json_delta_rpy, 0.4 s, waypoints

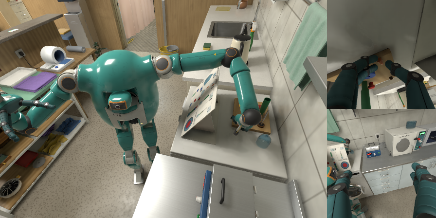R 330 -278 372, 54 76 -37, 80 -60 -6, 126, tips 0 -75 146, 12 74 147, -12 74 147. L 254 606 45, -51 23 -83, -74 -62 28, 15, tips 0 17 145, 12 -16 147, -12 -15 147. Base. Camera 791 148 777, -71 6 -70, 15 99 -7

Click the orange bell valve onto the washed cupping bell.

{"right": {"position": {"x": -1.1, "y": 0.9, "z": 0.2}, "rotation": {"roll": -0.3, "pitch": 0.0, "yaw": -0.3}}, "left": {"position": {"x": 0.0, "y": 0.0, "z": -4.0}, "rotation": {"roll": -0.1, "pitch": 0.0, "yaw": 0.2}, "thumb": {"thumb_x": 0.0, "thumb_y": 0.1, "thumb_z": -0.3}, "index": {"index_x": 0.0, "index_y": 0.1, "index_z": 0.2}, "middle": {"middle_x": 0.0, "middle_y": 0.8, "middle_z": -0.4}}, "base": {"forward": 0.3, "left": 0.2, "turn_left": 0.0}}
